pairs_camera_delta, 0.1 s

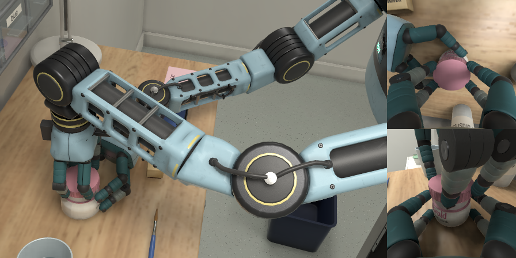R -189 107 870, -49 72 -49, -87 -39 29, 60, tips 19 -38 131, 19 38 131, -19 39 131, -19 -38 131. L -189 80 834, -8 70 71, -4 71 -71, 45, tips 19 31 130, 19 -31 131, -19 -30 131, -19 31 131. Camera 691, 13 -76 -64

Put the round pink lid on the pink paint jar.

R: position x=+0 y=+0 z=+0 grip=-1 thumb thumb_x=+0 thumb_y=+0 thumb_z=+0 index index_x=+0 index_y=+0 index_z=+0 middle middle_x=+0 middle_y=+0 middle_z=+0 ring ring_x=+0 ring_y=+2 ring_z=+0 | L: position x=+0 y=+4 z=+3 rotation rx=-3.6 ry=-1.6 rz=+1.2 grip=-16 thumb thumb_x=-1 thumb_y=-22 thumb_z=-6 index index_x=+0 index_y=+34 index_z=-13 middle middle_x=+0 middle_y=+34 middle_z=-13 ring ring_x=+0 ring_y=-36 ring_z=-13
